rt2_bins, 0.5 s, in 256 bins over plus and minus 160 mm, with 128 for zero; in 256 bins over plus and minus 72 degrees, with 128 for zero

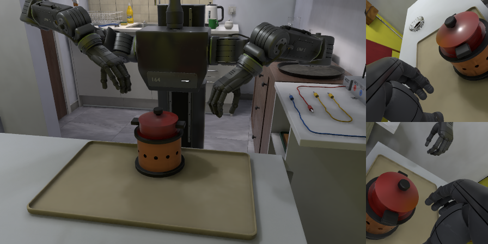R 441 -98 257, -1 7 -100, 34 94 6, 70, tips 13 -2 105, 18 81 105, 3 81 105, -11 81 102, -23 81 89. L 478 208 220, 0 0 -100, -37 93 0, 27, tips 13 -19 104, 18 -60 105, 3 -59 105, -10 -60 102, -23 -61 92. Base. Camera 1182 211 503, -90 -14 -41, -16 99 0

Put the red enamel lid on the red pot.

0 134 84 124 128 128 128 33 128 128 128 128 128 128 128 128 128 128 128 128 128 128 128 128 128 128 128 128 128 168 128 128 128 128 128 128 128 128 128 128 128 128 128 128 128 128 128 128
